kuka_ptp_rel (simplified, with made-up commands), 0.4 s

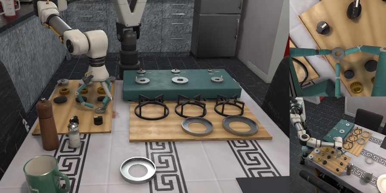R joints 77 65 -88 70 -93 75 2, 562 -475 8, 0 0 -100, -100 -6 0, 48, tips 0 -30 168, 26 15 167, -26 15 167. Torso joints 320. Base. Camera 1468 -867 549, -75 50 -44, 56 83 1

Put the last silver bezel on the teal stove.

PTP_REL {A1 -1.46, A2 -0.68, A3 -0.14, A4 -1.04, A5 -0.01, A6 -1.62, A7 -0.32}
